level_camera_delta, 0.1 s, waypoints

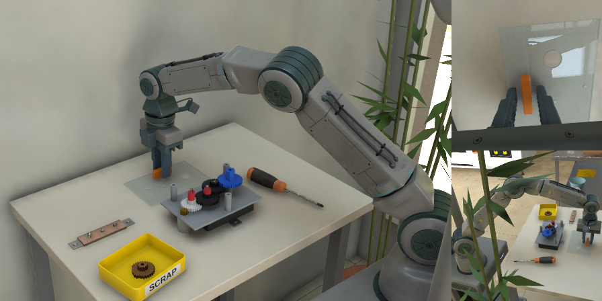R -134 746 1228, 0 100 -1, 64 -1 -77, 26. Camera 1617, 1 49 87, 100 -2 0

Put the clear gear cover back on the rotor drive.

R500500500500500500474
